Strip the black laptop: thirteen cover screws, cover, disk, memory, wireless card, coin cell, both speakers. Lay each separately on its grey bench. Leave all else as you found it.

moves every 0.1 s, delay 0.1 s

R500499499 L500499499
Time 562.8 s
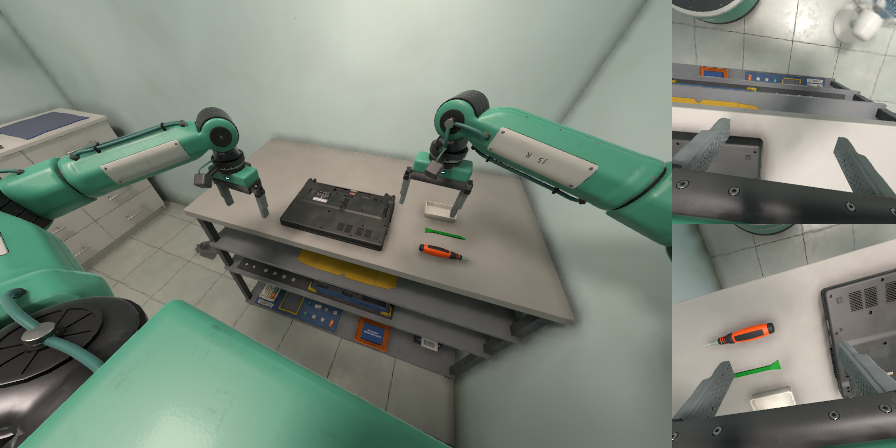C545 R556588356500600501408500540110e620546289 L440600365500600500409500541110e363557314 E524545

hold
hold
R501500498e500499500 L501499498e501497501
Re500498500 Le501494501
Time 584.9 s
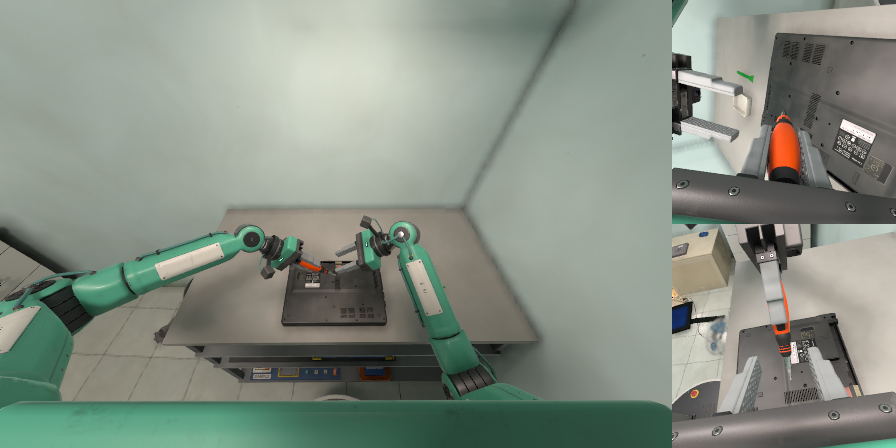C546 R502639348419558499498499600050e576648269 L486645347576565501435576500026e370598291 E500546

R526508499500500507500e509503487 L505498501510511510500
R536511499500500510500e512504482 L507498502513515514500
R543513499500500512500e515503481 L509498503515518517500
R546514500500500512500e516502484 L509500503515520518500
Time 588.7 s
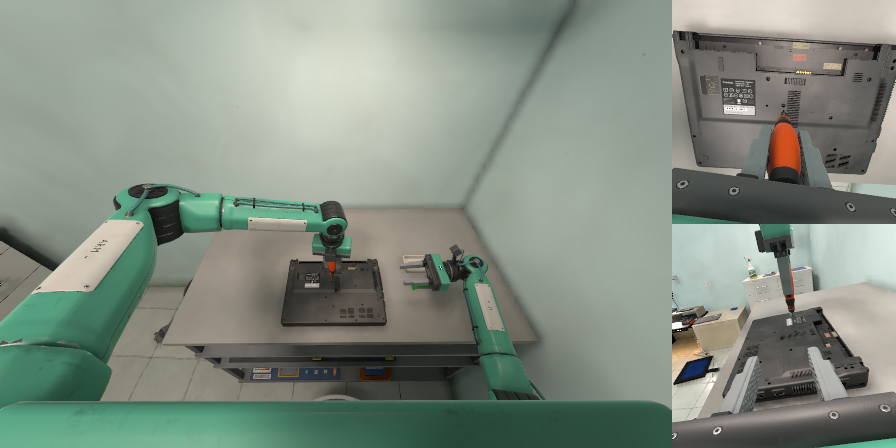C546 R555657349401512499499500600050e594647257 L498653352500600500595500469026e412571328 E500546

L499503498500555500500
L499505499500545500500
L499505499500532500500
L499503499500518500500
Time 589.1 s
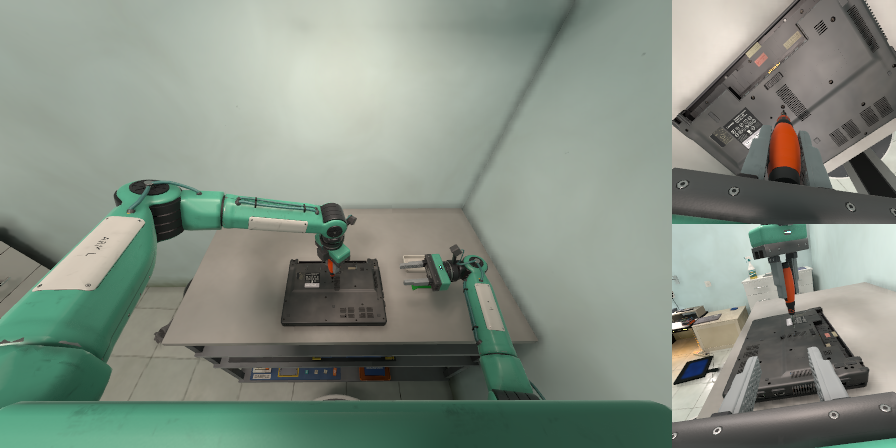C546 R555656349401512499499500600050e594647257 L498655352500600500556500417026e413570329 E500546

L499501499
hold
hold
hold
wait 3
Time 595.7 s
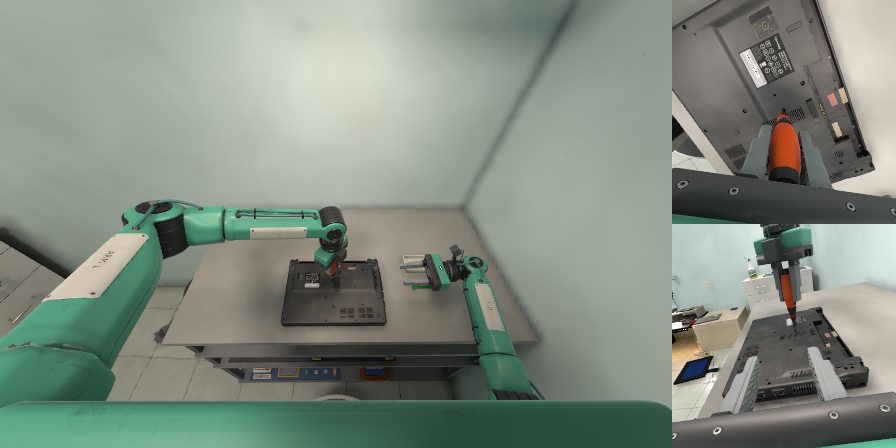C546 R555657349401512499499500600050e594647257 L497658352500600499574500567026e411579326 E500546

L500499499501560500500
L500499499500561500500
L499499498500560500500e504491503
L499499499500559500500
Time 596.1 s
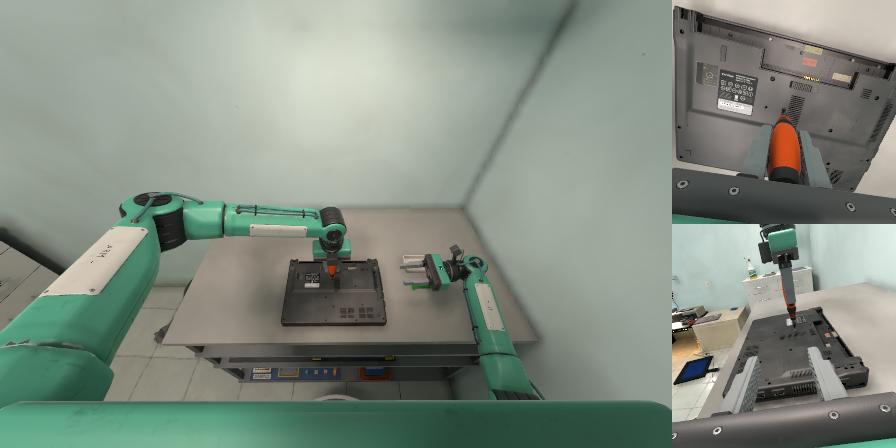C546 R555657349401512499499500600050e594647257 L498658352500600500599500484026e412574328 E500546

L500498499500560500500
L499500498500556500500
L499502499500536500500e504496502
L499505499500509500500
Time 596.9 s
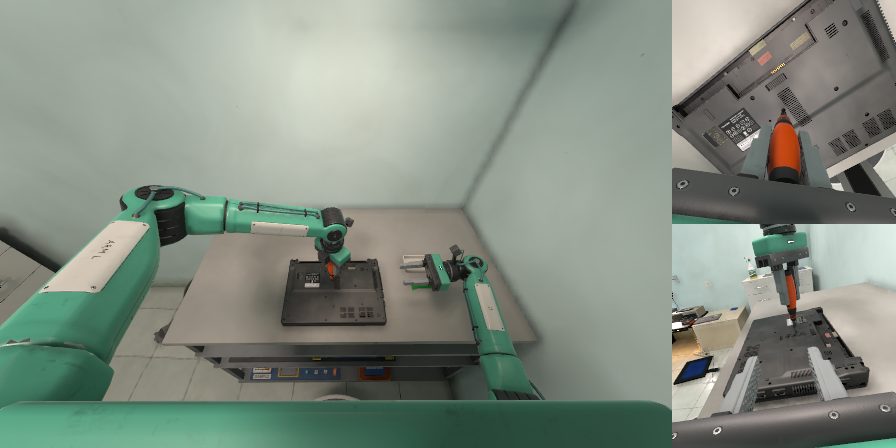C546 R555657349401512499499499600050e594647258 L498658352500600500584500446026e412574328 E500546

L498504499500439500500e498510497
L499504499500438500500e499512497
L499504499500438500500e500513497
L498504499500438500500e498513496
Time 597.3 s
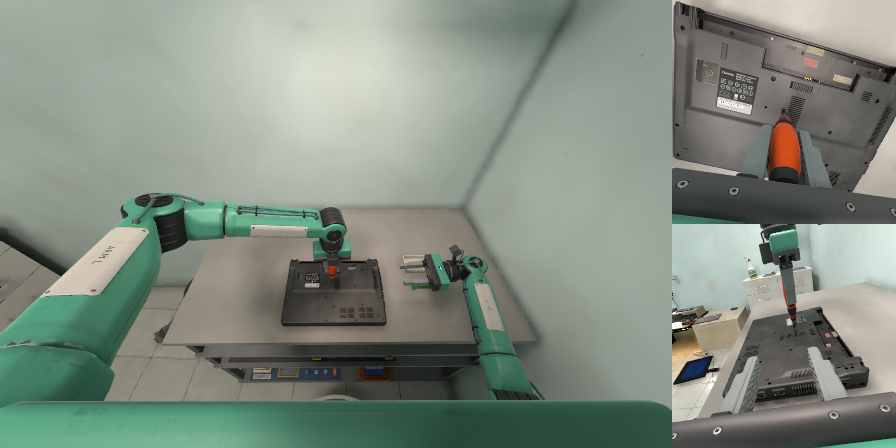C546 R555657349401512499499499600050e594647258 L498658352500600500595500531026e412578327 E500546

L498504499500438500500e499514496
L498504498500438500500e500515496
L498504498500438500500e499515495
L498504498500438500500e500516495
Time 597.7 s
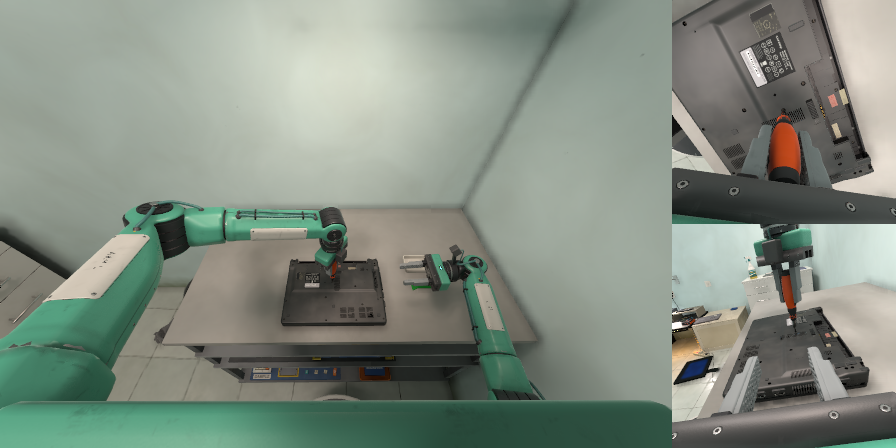C546 R555657349401512499499499600050e594647258 L498658352500600500535500594026e410582325 E500546

L499504498500439500500e500516495
L499504498499439499500e499516494
L499504498499439499500
L499504498500438499500
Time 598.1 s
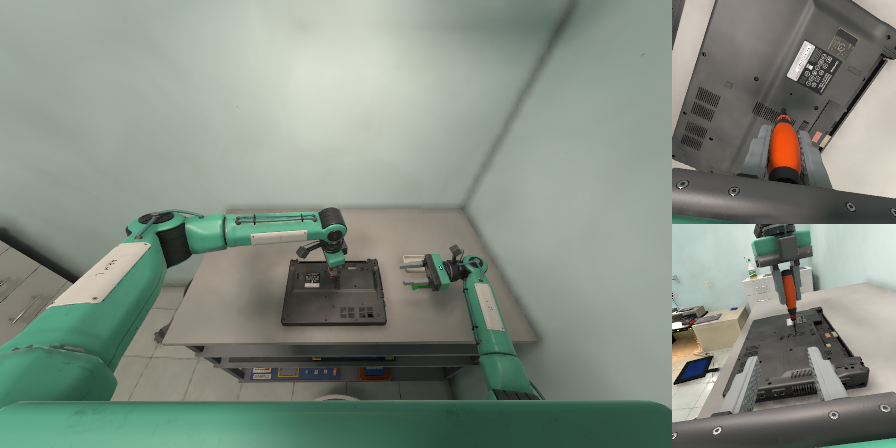C546 R555657349401512499499499600050e594647258 L498658352500600500449500586026e410588323 E500546

L499504498500438500500
L499504499499438499500e501518493
L499504499499438499500e501516494
L499504498500438500500e502517493
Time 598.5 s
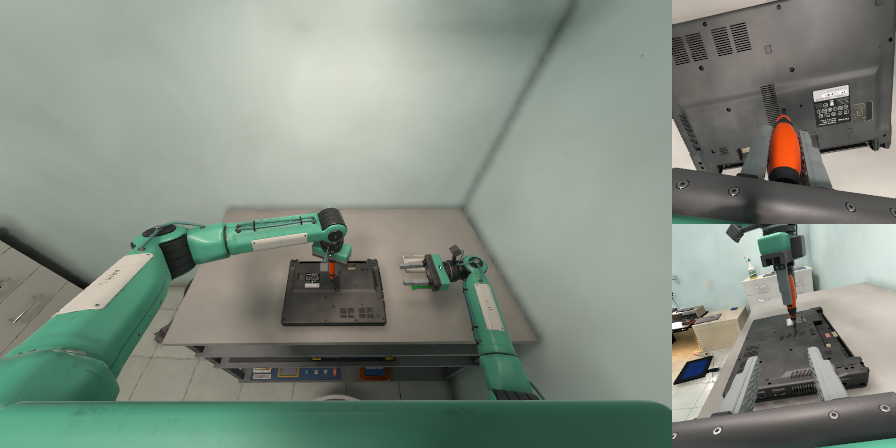C546 R555657349401512499499499600050e594647258 L498658352500600500401500514026e410595321 E500546

L499504498500438500500e502519491
L499504498500438500500e503520490
L499504499500438499500e504521490
L499504499500439499500e504521490
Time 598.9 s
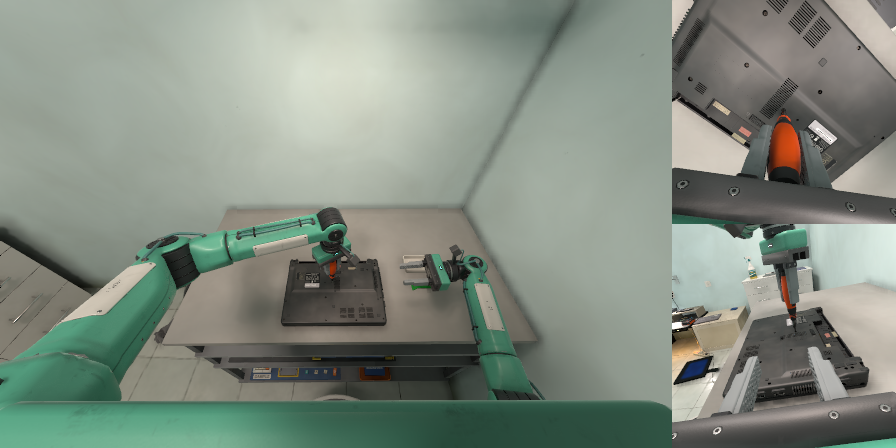C546 R555657349401512499499499600050e594647258 L498658352500600500428500431026e411602317 E500546

L499504499500439500500e505521489
L500504499500442500500e506520489
L499504499500463500500
hold
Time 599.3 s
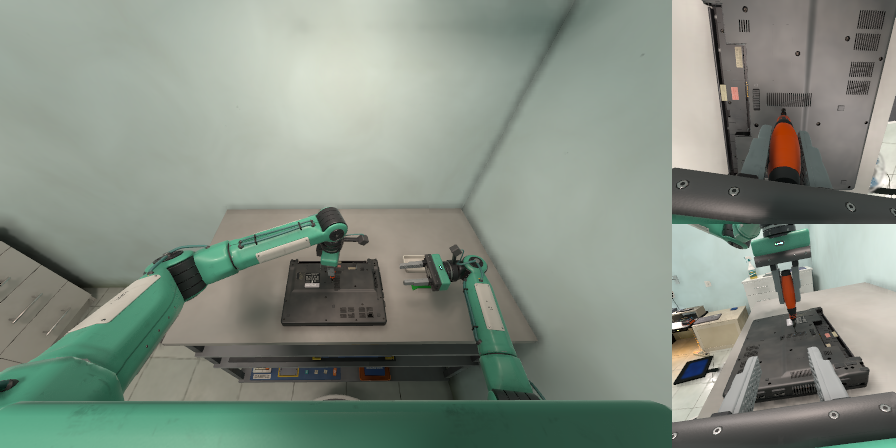C546 R555657349401512499499499600050e594647258 L498658352500600500502500400026e413608314 E500546

hold
L499504499500498500500
hold
hold
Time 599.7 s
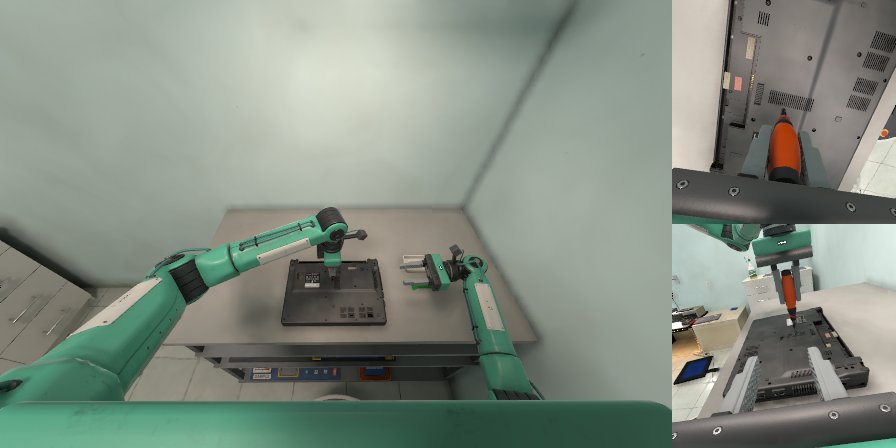C546 R555657349401512499499499600050e594647258 L498658352500600500507500400026e413609314 E500546

hold
L499500499
L499498499500503499500
L499497499500524499500
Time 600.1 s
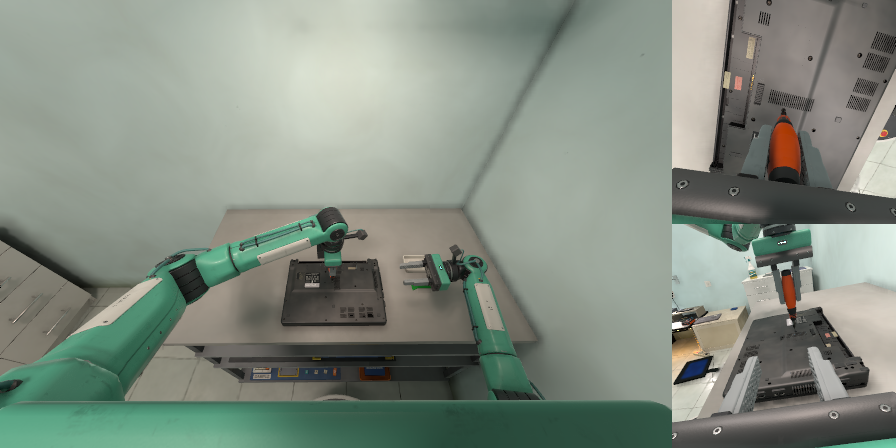C546 R555657349401512499499500600050e594647258 L498658352500600500507500400026e413609314 E500546

L499497498500547500500e496483509
L498498498500557500500
L498499499500560500500
L499499499500560500500e497481510
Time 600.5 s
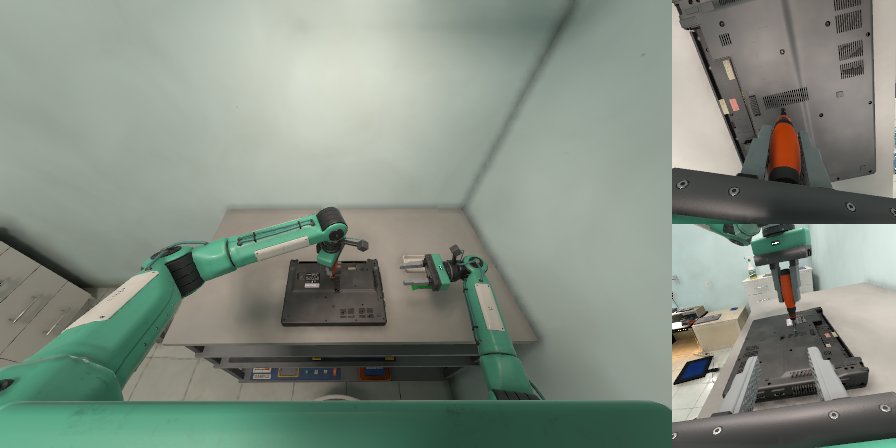C546 R555657349401512499499499600050e594647257 L498658352500600500442500418026e411602317 E500546

L499498499500560500500
L499499499500559500500
L499499499500559500500
L499499499500560500500e500484507
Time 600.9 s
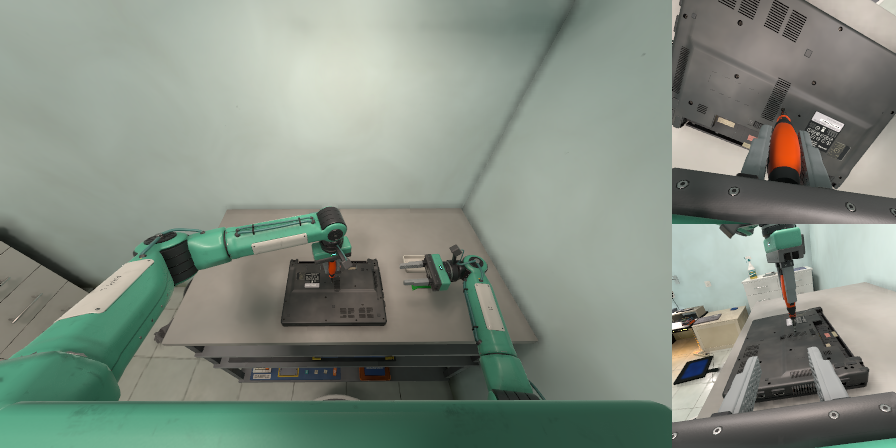C546 R555657349401512499499500600050e594647257 L498657352500600500400500494026e410595320 E500546

L499499500500560500500
L499499500500560500500
L499499499500560500500e501485506
L499499499500560500500
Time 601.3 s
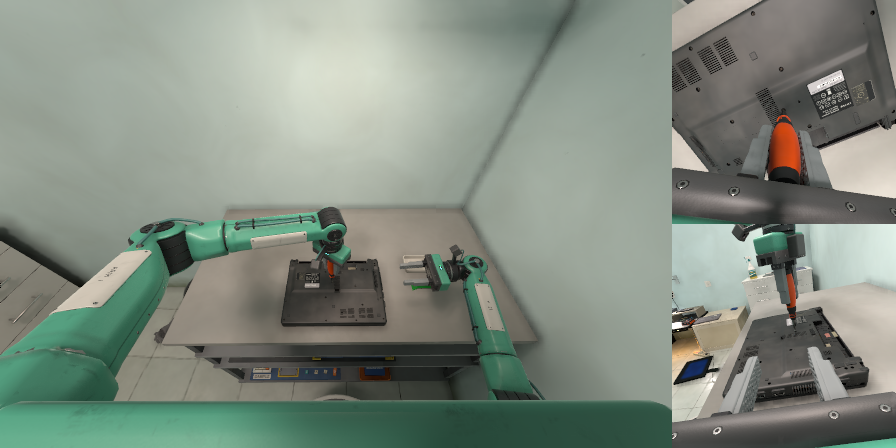C546 R555657349401512499499500600050e594647257 L497658352500600500433500574026e410588323 E500546

L500499500500560500500
L500499499500560500500e502487505
L500499499500561500500
L499498499500561500500
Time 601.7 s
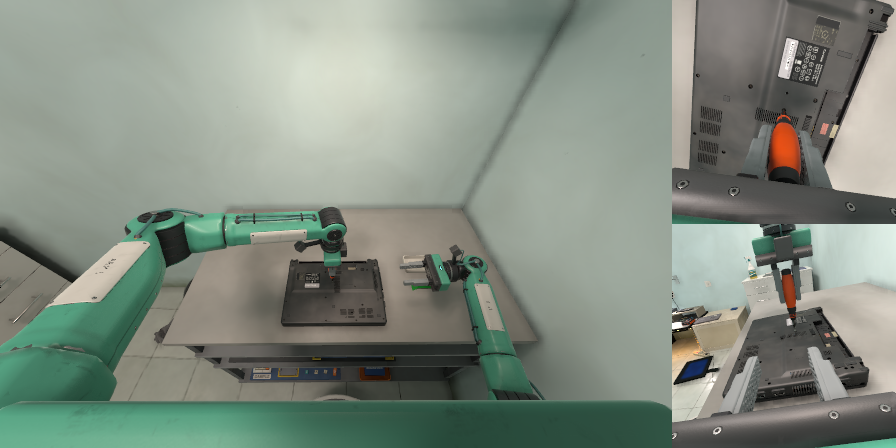C546 R555657349401512499499500600050e594647257 L497658352500600500516500599026e410583325 E500546

L499498499500560500500e502488504
L499499499500560500500
L500499499500559499500
L500499499500560499500e504490504
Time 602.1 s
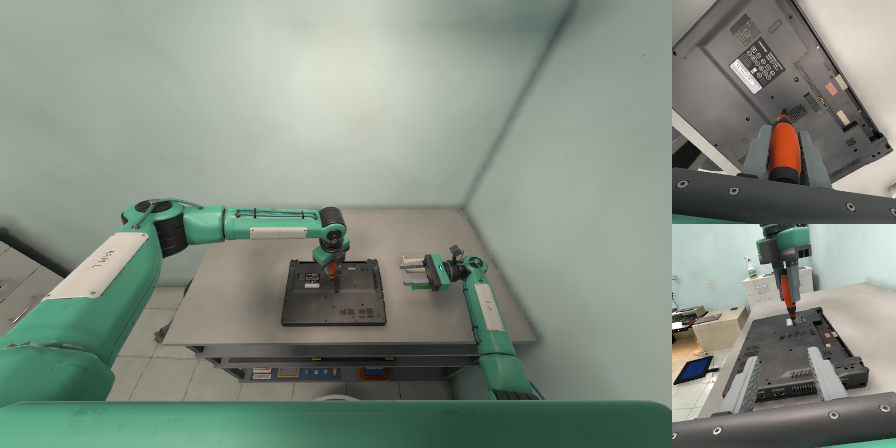C546 R555657349401512499499499600050e594647257 L497658352500600500587500549026e411578326 E500546

L500499499500560500500
L500498499501560500500
L500499498500561500500
L499499498500561500500e504491503
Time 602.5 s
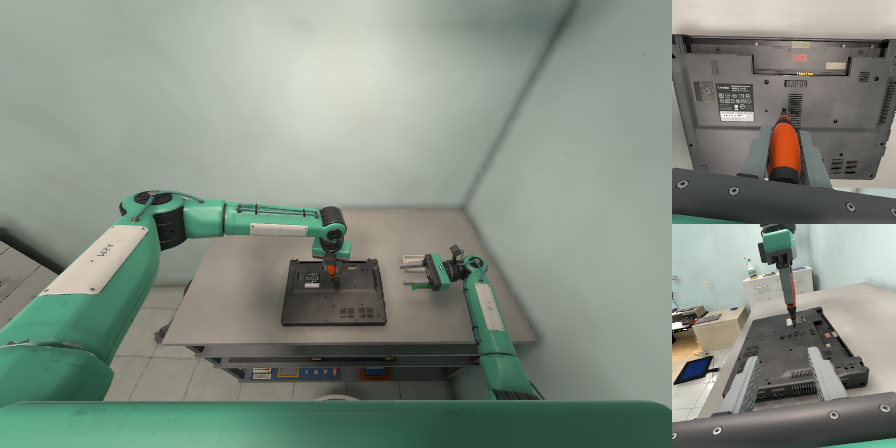C546 R555657349401512499499500600050e594647257 L498657352500600500593500463026e412574328 E500546

L499500499500556500500
L499502499500536500500
L499505499500509500500
L499504499500477500500
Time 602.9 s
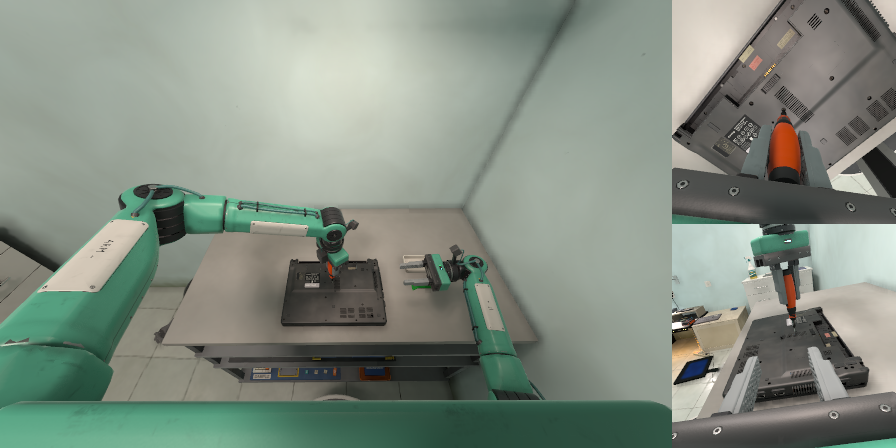C546 R555657349401512499499500600050e594647257 L498658352500600500552500415026e413572328 E500546

L499504499500453499500e499509498
L499504499500441499500e500510498
L499504499500438500500e499512497
L499504499500438500500e497514496
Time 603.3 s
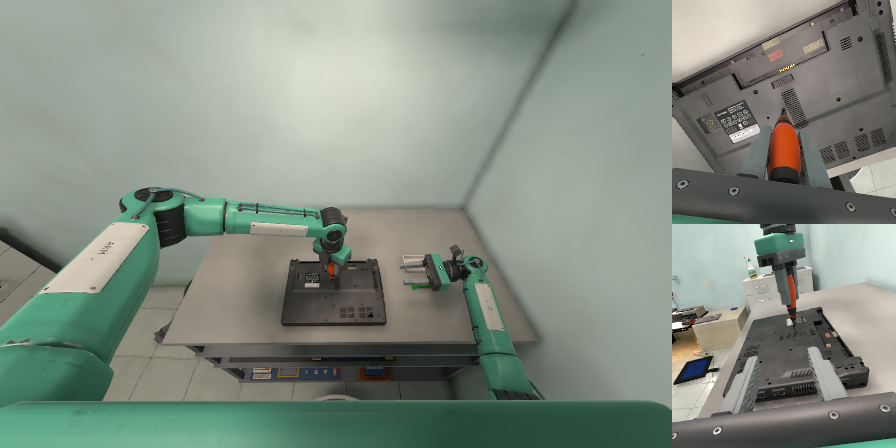C546 R555657349401512499499499600050e594647258 L498658352500600500594500466026e412575328 E500546

L498504499500439500500e497514496
L498504499500438500500e498513496
L498504499500438500500e498513496
L498504499500438500500e499514496
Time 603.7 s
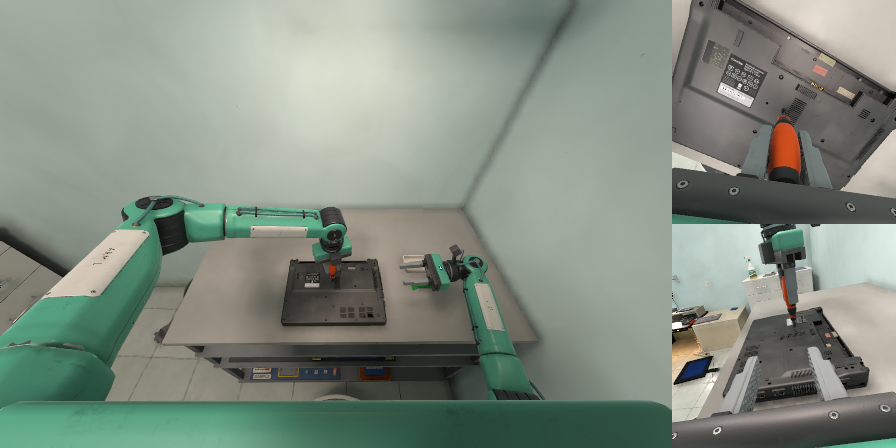C546 R555657349401512499499499600050e594647258 L498658352500600500586500551026e411579327 E500546

L499504499500438500500e498515495
L499504498500438500500e499515495
L499504498500438500500e499515495
L499504498500439500500e499516494
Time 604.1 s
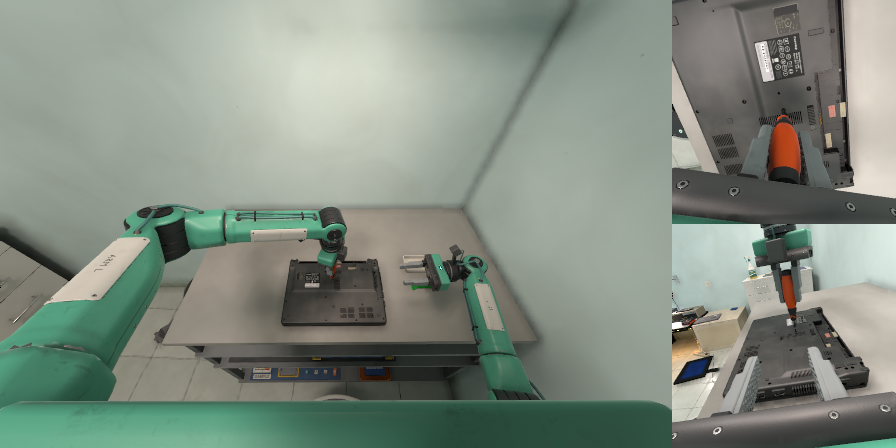C546 R555657349401512499499499600050e594647258 L498658352500600500513500599026e410584325 E500546

L499504498500438500500e500517494
L499504498500438499500e499516494
L499504498500439499500
L499504499500439499500
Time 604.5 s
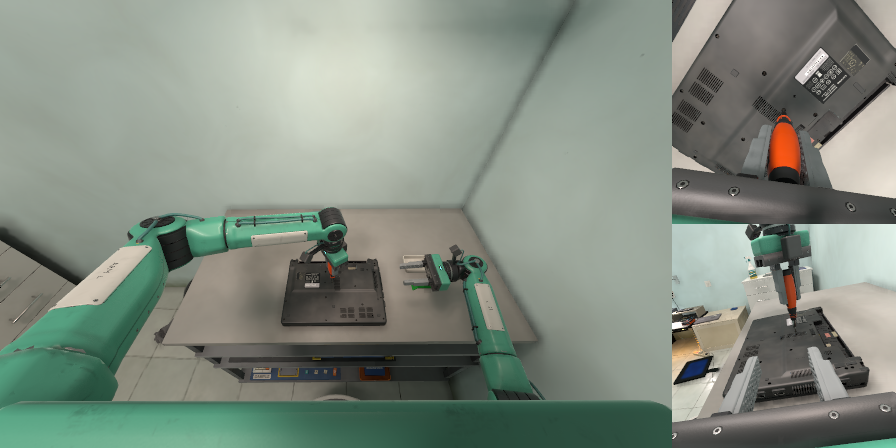C546 R555657349401512499499499600050e594647258 L498658352500600500431500572026e410590323 E500546

L499504499500438499500
L499504499500437499500e501518492
L499504499500438499500e502517492
L499504499500438500500e503518492
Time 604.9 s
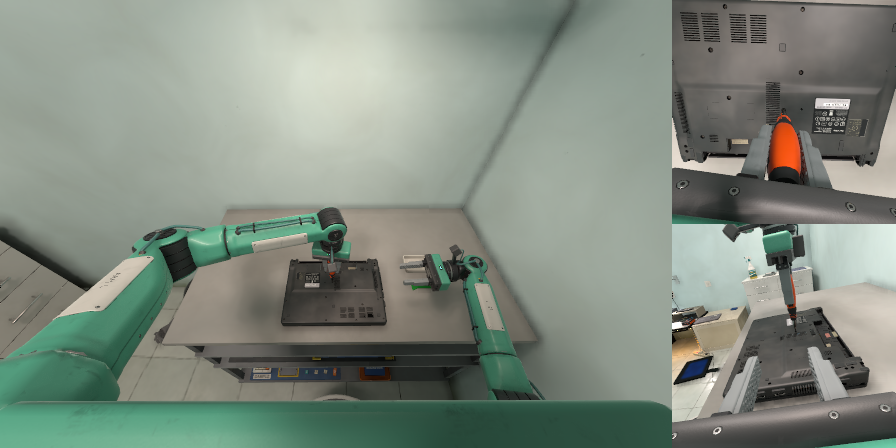C546 R555657349401512499499499600050e594647258 L498658352500600500400500491026e410597320 E500546

L499504499500438500500e503520491
L499504499500438500500e504521490
L499504499500438500500e504521489
L499504499500438500500e505520489
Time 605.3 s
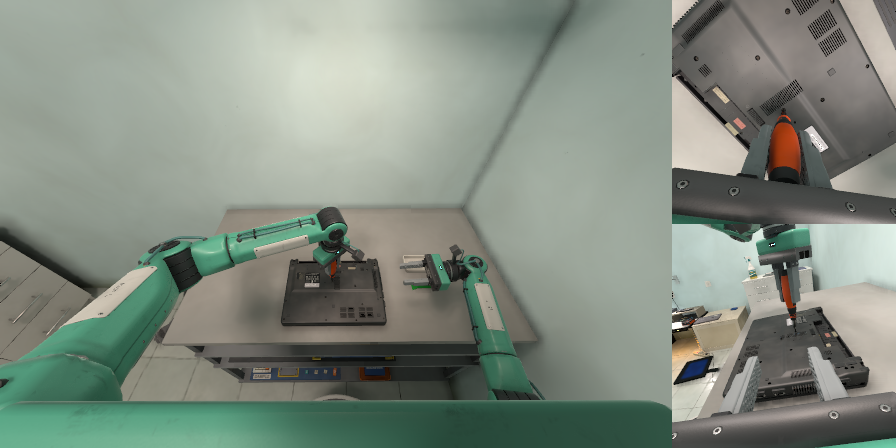C546 R555657349401512499499499600050e594647258 L498658352500600500444500417026e412604316 E500546

L499504499501442500500e505520489
L499504499501462500500e504514492
hold
L499504499
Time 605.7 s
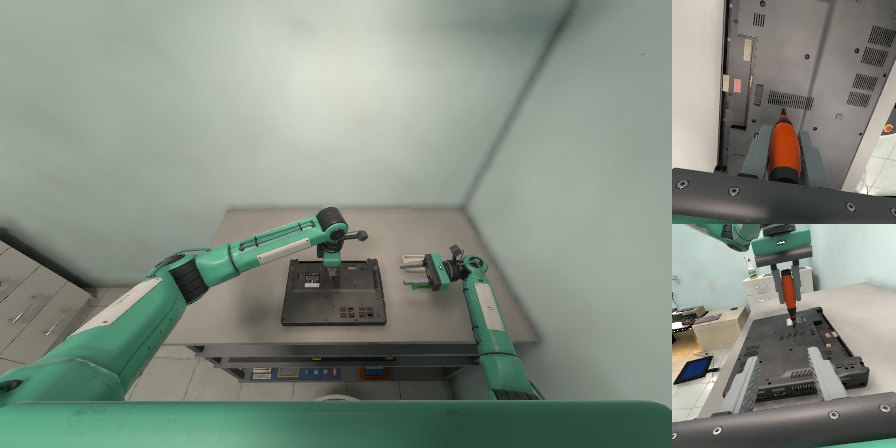C546 R555656349401512499499499600050e594647258 L498658352500600500506500400026e414609314 E500546

L499504499500498499500
hold
hold
L499500499
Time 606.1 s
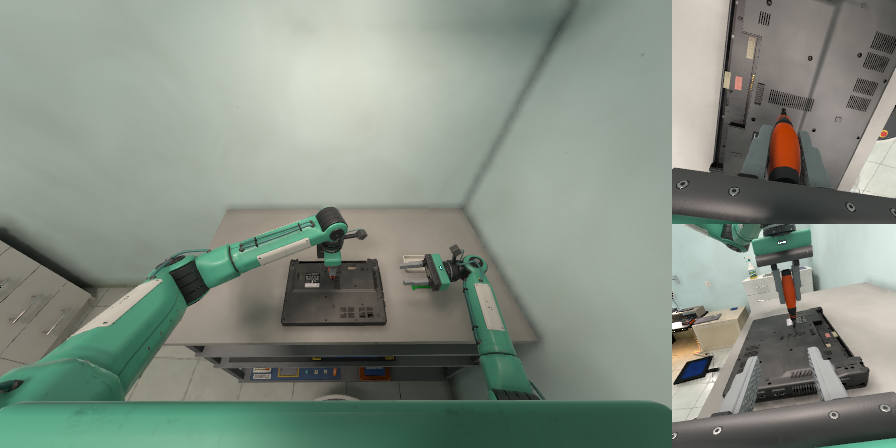C546 R555657349401512499499499600050e594647258 L498658352500600500507500400026e413609313 E500546

L499497499500504500500
L499497498500524500500
L499497498500547500500
L499498499500558500500e495479511
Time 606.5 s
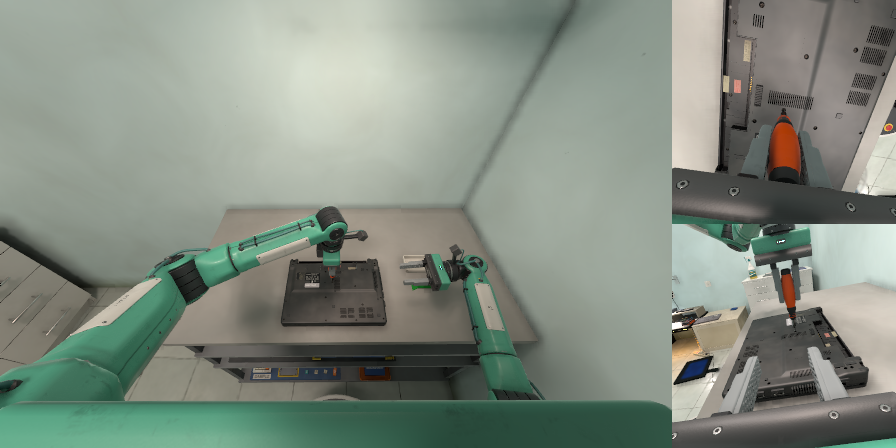C546 R555657349401512499499500600050e594647257 L498657352500600500482500402026e412606315 E500546

L499499499500559500500
L499499499500559500500
L499499499500560500500e497482509
L499498499500560500500
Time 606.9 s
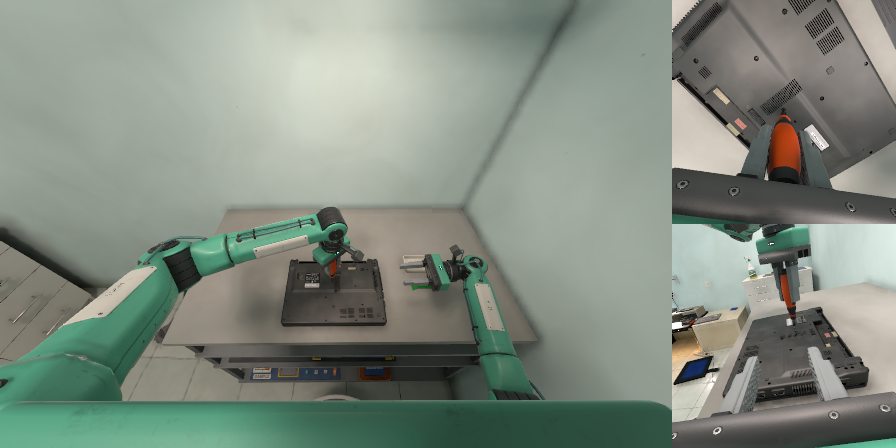C546 R555657349401512499499500600050e594647257 L498657352500600500413500451026e411598319 E500546

L499499499500560500500
L499499499500561500500e499484507
L499499500500560500500
L499499500499560500500
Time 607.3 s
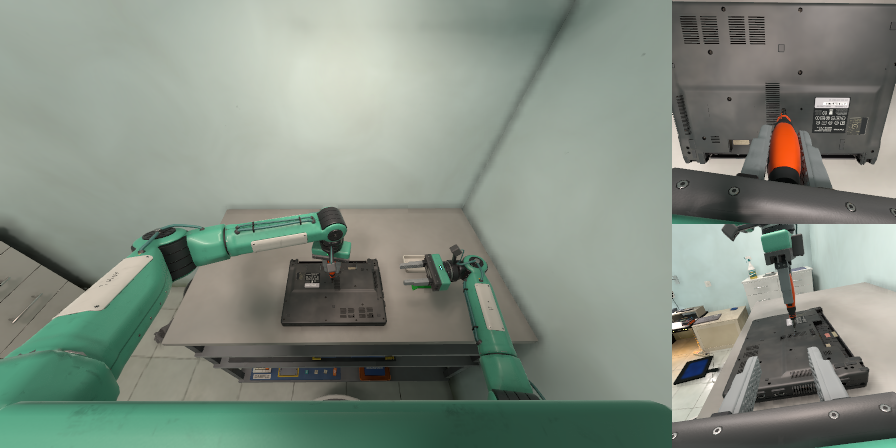C546 R555656349401512499499500600050e594647257 L498657352500600500408500538026e410591322 E500546

L499499499500559500500e501485506
L499498499500560500500
L499499499500561500500
L500499499500560500500
